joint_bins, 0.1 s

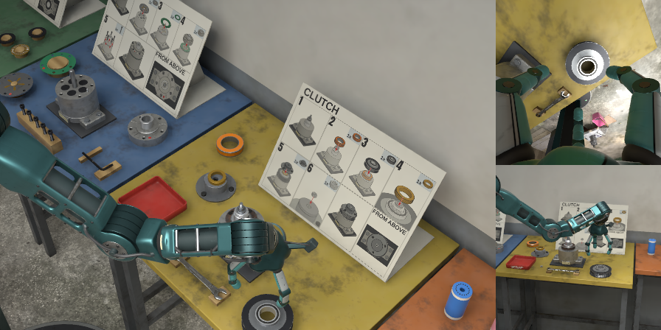R joints 23 44 70 40 -101 113, 595 -148 944, 1 0 -100, -57 -82 0, 100, tips 0 -60 153, 50 29 153, -51 29 153. Torso joints 690. Camera 442 -976 2177, 10 69 -72, 99 -14 0

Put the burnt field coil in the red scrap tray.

124 130 139 128 121 141 166 128 123 128 126 127 128 129 127 128 128
